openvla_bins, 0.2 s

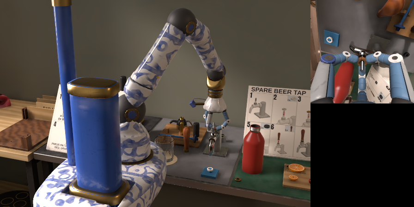R 243 111 1629, 1 94 33, 55 -28 79, 19, tips 0 -18 132, 15 9 132, -15 8 132. Base. Camera 786, -1 -94 -34

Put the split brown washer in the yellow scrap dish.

128 120 125 128 128 128 8 128 128 128 128 128 128 128 128 128 128 128 128
